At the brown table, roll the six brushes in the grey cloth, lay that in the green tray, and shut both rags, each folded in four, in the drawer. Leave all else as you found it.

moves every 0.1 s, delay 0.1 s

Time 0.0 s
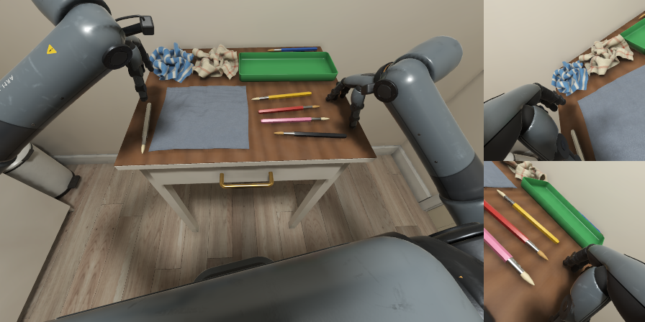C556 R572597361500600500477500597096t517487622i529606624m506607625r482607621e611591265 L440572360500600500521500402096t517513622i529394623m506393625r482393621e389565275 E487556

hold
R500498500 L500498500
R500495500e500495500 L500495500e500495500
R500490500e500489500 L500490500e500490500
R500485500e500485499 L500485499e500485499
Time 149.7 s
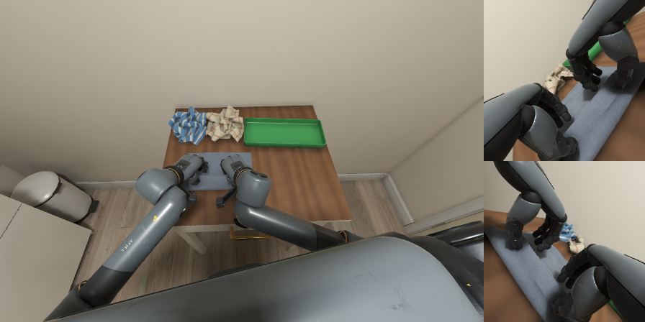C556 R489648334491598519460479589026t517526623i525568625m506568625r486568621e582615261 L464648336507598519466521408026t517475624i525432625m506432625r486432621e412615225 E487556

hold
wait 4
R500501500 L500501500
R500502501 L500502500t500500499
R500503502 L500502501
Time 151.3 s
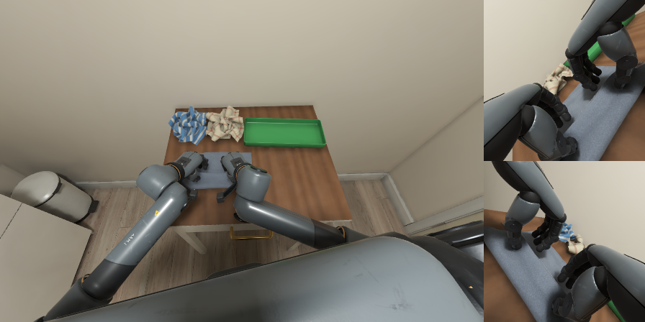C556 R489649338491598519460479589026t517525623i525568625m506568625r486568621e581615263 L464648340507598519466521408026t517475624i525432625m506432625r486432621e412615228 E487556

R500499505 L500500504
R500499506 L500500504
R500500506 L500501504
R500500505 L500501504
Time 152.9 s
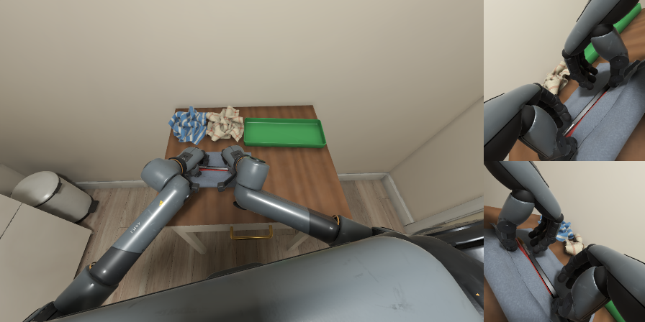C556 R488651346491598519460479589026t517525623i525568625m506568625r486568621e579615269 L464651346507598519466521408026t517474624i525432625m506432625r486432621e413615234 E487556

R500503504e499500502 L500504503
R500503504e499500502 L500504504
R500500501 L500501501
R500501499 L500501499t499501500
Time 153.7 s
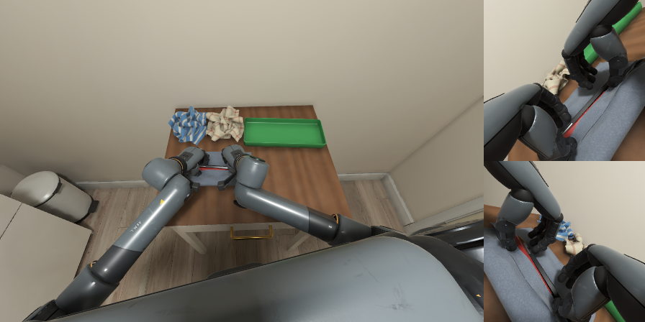C556 R488651347491598519460479589025t517526623i525568625m506568625r486568621e579615270 L464652347507598519466521408026t516474624i525432625m506432625r486432621e413615234 E487556

Rt499499501
hold
R500499500 L499498500t500501500
R500497500 L499494500
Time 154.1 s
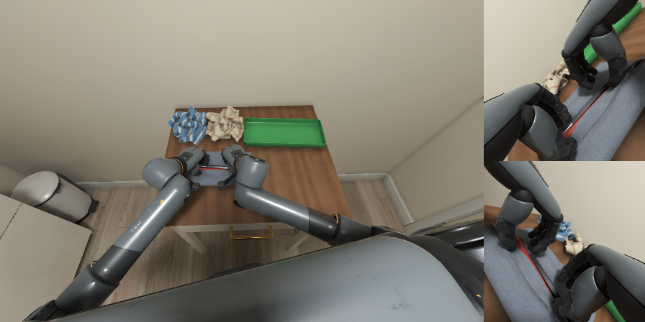C556 R488651347491598519460479589025t517526624i525568625m506568625r486568621e579615270 L464651347507598519466521408026t516475624i525432625m506432625r486432621e414615234 E487556

R500492501 L499488500
R500487500t500499500i500501500m500501500r500501500 L499484501t500499500
R500486499t501494499i501507500m500507500r499507500 L495485501500501500500
R499488499500501500500t501488499i501512500m500512500r499512500 L490488502499502500500
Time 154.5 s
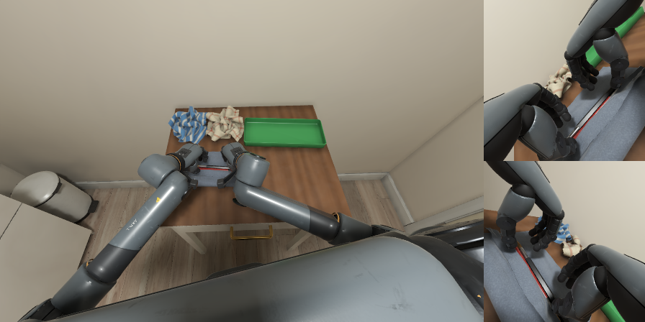C556 R488648347491598519460479589027t516525624i525568625m506568625r486568621e579615270 L464647347507598519466521408026t516475624i525432625m506432625r486432621e412614235 E487556

R498490498498504499500t500484500i501516500m500516500r499513500 L485493503497503501500
R497491497495507498500t500483500i502517500m500517500r499515500 L482496505497504502500
R496492497494509498500t500483500i502517500m500517500r498518500 L481497505497504502500
R495494496494510498500t500483500i502516500m500517500r498518500 L480497504497504501500
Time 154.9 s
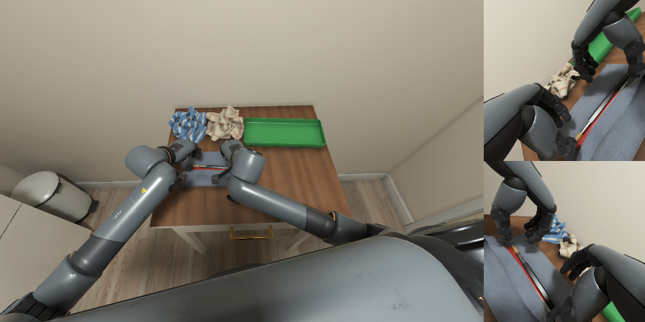C556 R488643346494599515467484593066t517506624i527589625m506589625r484587621e576616271 L457644348506599516461517410025t516474624i525432625m506432625r486432621e406611238 E487556

R496495496494509498500t500484498i501511499m500516500r499514500 L480497504497504501500
R495495496494509498500i501508498r499509500 L481498505497504502500
R494497496494508498500r499506499 L481498505496504502500
R492498496496507499500 L480498504496504501500
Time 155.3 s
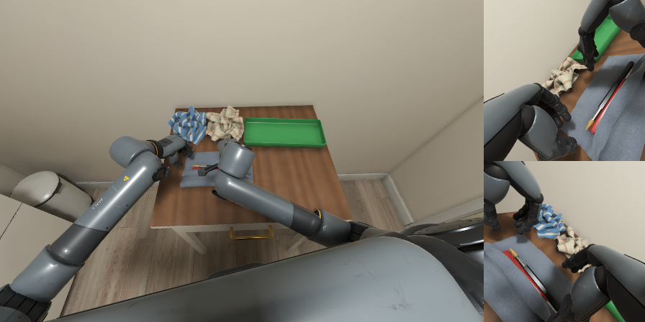C556 R486641344498600508479492597096t517489622i529601625m506606625r482604622e568618273 L449643350505599511456512411025t516474624i525432625m506432625r486432621e400606241 E487556

R489499496498506499500 L480497504497504501500
R486500496499505499500 L480497504497504502500
R486501497500504500500 L480498504497504502500
R486501497500504500500 L481497505497504502500
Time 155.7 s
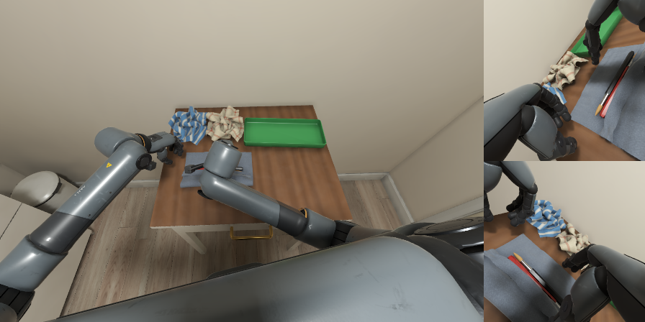C556 R481641342500600503489497599096t517487622i529602625m506607625r482607621e560619274 L439642351502600505449506414025t516474624i525432625m506432625r486432621e395600244 E487556

R488501497500503500500e491498507 L484498504497503501500
R490501498500502500500e496497510 L487498503497502501500
R493501499500502500500e499497509 L491499502498502501500
R496500499e500497508 L494499501
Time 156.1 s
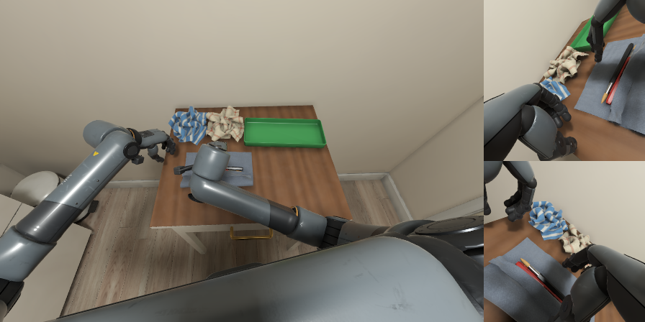C556 R476641341500600504493496600096t517487622i529602625m506607625r482607621e556618276 L433641353501600501446501416025t516474624i525432625m506432625r486432621e392596247 E487556

R498500499e501498505 L497500500
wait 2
L500500500
Rt500502501i500499500m500498500r500497500
R502500500t500507502i499494500m500492500r501491500
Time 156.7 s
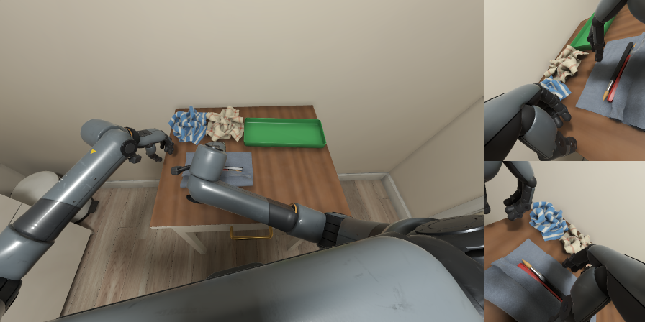C556 R475642341500600503494497600096t517487622i529602625m506607625r482607621e556617278 L431641353500600501445501416025t516474624i525432625m506432625r486432621e391595248 E487556

R504501500t500512502i499490500m500488500r501487500
R507501500500499500500t500513501m500489500r501487500
R510501500500498500500i499492499m500489500r501487500 Lt500501500i500499500m500499500r500499500
R511501500500498500500i499491500m500489500r501487500 L503500499500499500500
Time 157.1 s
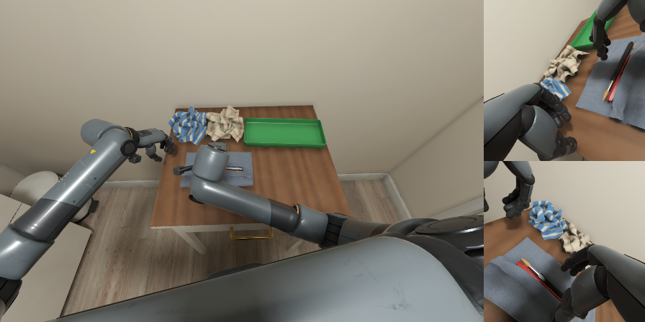C556 R476642341500600503493497600080t517497624i528592625m506596625r483594621e558617278 L431641353501600501445501416025t516474624i525432625m506432625r486432621e391595248 E487556

R512502500500497500500i499490500m500488500r501488500 L506501498500497500500m500499500
R512502500500497500500t500503499i499489500m500488500r501488500 L510502496500495500500
R511501499500498501500t500509499i499489499m500488499r501489500 L513502495500494500500
R512502499500498500500t500510500i500495500m500489500r500495500 L515502495501493500500
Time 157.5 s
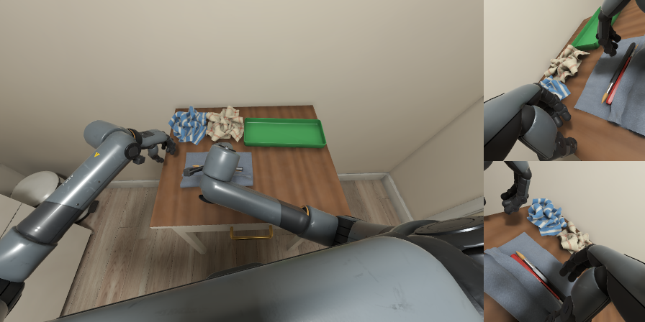C556 R481643341500600503489497599062t517503624i527581625m506583625r484579621e563617276 L433641352501600501448501415027t516475624i526431625m506431625r485431621e392597247 E487556

R512502500500498500500t500510500i500495500m500495500r500496500 L515503494501492500500
R512502501500498500500t500511500i500496500m500497500 L516503494500492500500
R512501500500497500500t500500499i500499500 L516503494500492500500
R512501500t500505499i500495499m500497499 L516502494501492500500
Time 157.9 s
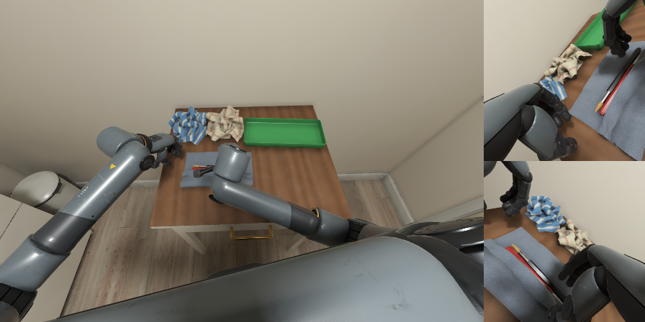C556 R487643341499600503486496599038t517517624i526571625m506571625r485571621e568617274 L440643350501600501459501409027t516475624i526431625m506431625r485431621e396601244 E487556

R512501500500498500500t500504500i500499500m500499500e514497498 L516503494501492500500
R511502500500498500500e515496498 L516503494500492500500
R511503500500497500500t500501500i500501500 L516503494500492500500
R509504500t500507499i500496499m500498499 L516503493501492500500
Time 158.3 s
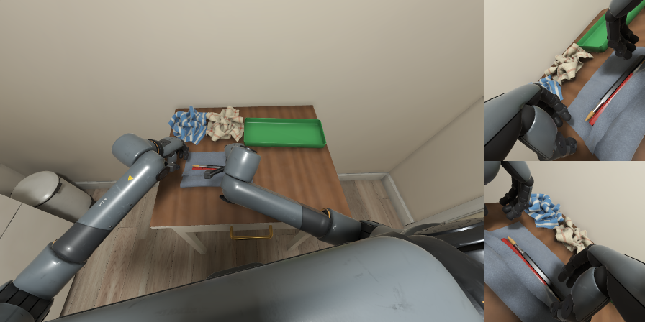C556 R491644341499600504483496598032t517521623i526569624m506570624r485570621e574616273 L446644348501600502469502405027t516475624i526431625m506431625r485431621e401606242 E487556

R507506499500499500500t500502500i500501500m500501500 L516503494501492500500
R505508499i500501500m500501500 L515505494500493500500
R503510500 L513508495500494500500
R501510500 L508510497
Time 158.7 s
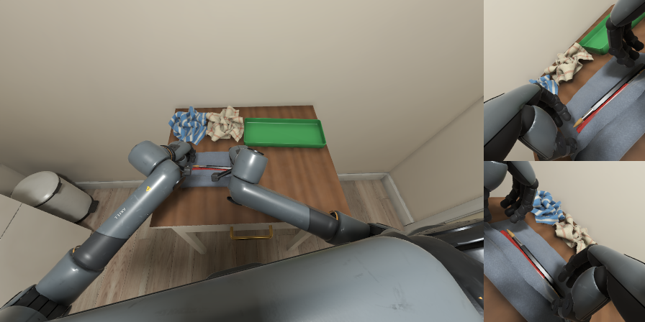C556 R495647341499600503480497598029t517524623i526569624m506570624r485570621e578615271 L454645345501600503482503402027t516475624i526431625m506431625r485431621e407611240 E487556

R501508500 L504512497500499500500
R500505500 L501510498
R500503499 L500506499
R500502499 L500503500
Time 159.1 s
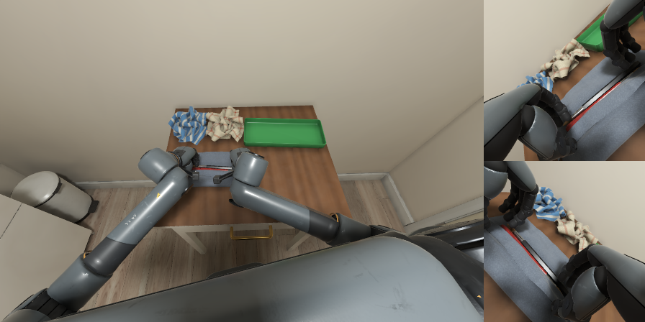C556 R495650341499600503480496598030t517524623i526569624m506570624r485570621e578615270 L457650343500600503485503401027t516475624i526431625m506431625r485431621e410612239 E487556

hold
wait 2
R500500500
R500501500 L500500500
L500501500
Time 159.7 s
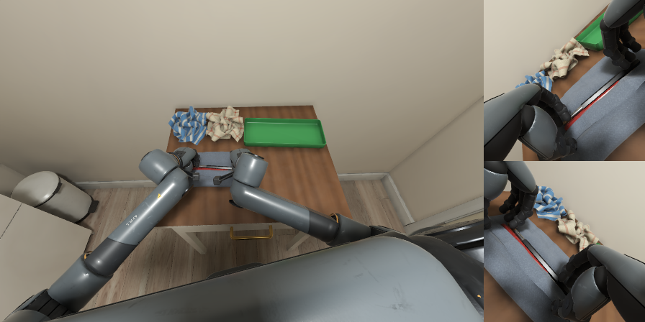C556 R495651341499600503480497598030t517524623i526569624m506570624r485570621e578615270 L457651343501600503485503401027t516475624i526431625m506431625r485431621e410613239 E487556

R500501500
R500501500 L500501500
R500502500 L500501500
L500501500
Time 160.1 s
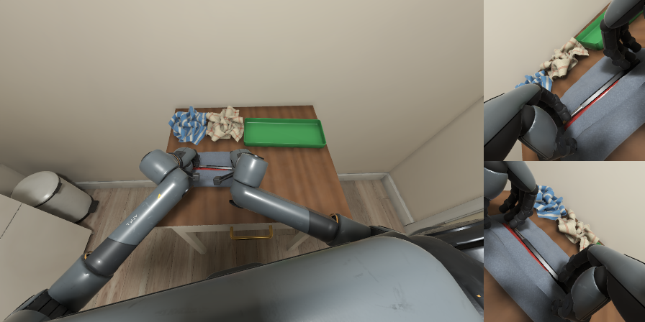C556 R495651341499600503480497598030t517524623i526569624m506570624r485570621e578615270 L457651343500600503485503401027t516475624i526431625m506431625r485431621e410613238 E487556

R500501500 L500502500
R500501500
R500502500 L501501500
hold
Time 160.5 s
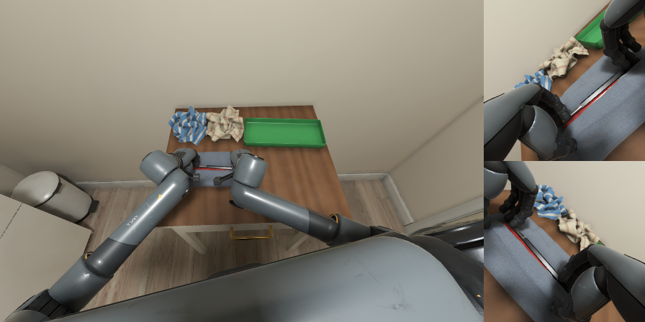C556 R495652341499600503480497598030t517524623i526569624m506570624r485570621e578615270 L457652343500600503485503401027t516475624i526431625m506431625r485431621e410613238 E487556

L500501500
hold
Lt501501500
L500500500
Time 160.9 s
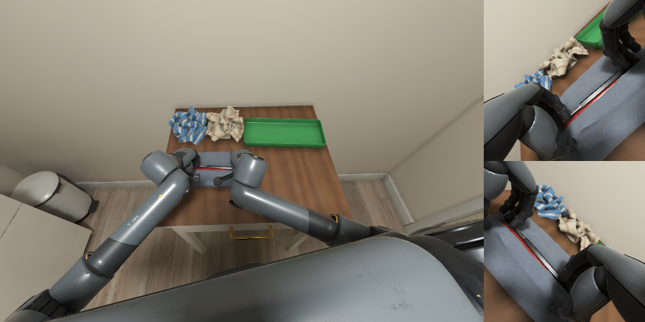C556 R495652341499600503480497598030t517523623i526569624m506570624r485570621e578615270 L457652344500600503485503401027t516475624i526431625m506431625r485431621e410613239 E487556

Rt500504500i500498500m500496500r500497500 Lt500499500i500501500r500503500
Rt500503500i500499500m500499500r500495500 Lt500495499i500503499m500502499r501506500
Rt500501500i500501500r500498500 L500501500t500498500i500503500m500502500r500501500
Rt500501500i500501500m500499500r500498500 Lt500497500i500502500m500501500r500503500
